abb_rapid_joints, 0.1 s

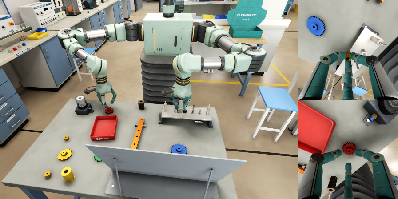R joints 96 67 -114 128 -126 88 27, 366 -325 69, 1 0 -100, -99 -15 -1, 38, tips 0 -27 146, 24 14 147, -24 14 147. L joints 88 28 -90 111 -127 109 -72, 446 88 135, 0 0 -100, -50 -86 0, 11, tips 0 13 146, 12 -7 146, -11 -7 146. Torso joints 358. Base. Camera 1098 45 687, -78 -13 -61, -14 99 -3
T_ROB_R: MoveAbsJ [95.7,67.3,-113.5,127.8,-126.0,88.2,26.8], vmax, fine, tool0;
T_ROB_R: g_MoveTo 38.5;
T_ROB_R: Set_thumb [0.0,-26.8,146.4];
T_ROB_R: Set_index [23.7,13.8,146.8];
T_ROB_R: Set_middle [-23.6,14.2,146.7];
T_ROB_L: MoveAbsJ [88.4,28.2,-89.5,111.2,-127.1,109.4,-72.5], vmax, fine, tool0;
T_ROB_L: g_MoveTo 10.6;
T_ROB_L: Set_thumb [0.0,12.6,146.2];
T_ROB_L: Set_index [12.1,-7.0,146.1];
T_ROB_L: Set_middle [-11.3,-7.0,145.6];
Set_torso [358.4];
Set_base [0.0,0.0,0.0];

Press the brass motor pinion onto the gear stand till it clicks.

T_ROB_R: MoveAbsJ [95.7,67.3,-113.5,127.8,-126.1,88.1,26.9], vmax, fine, tool0;
T_ROB_R: g_MoveTo 37.9;
T_ROB_R: Set_thumb [0.0,-26.3,146.3];
T_ROB_R: Set_index [24.1,14.0,146.7];
T_ROB_R: Set_middle [-23.9,14.4,146.5];
T_ROB_L: MoveAbsJ [91.0,36.4,-88.3,119.0,-124.7,111.7,-74.0], vmax, fine, tool0;
T_ROB_L: g_MoveTo 0.0;
T_ROB_L: Set_thumb [0.0,-2.4,138.0];
T_ROB_L: Set_index [-6.9,4.9,133.2];
T_ROB_L: Set_middle [6.5,3.3,134.6];
Set_base [-0.1,-0.1,0.0];
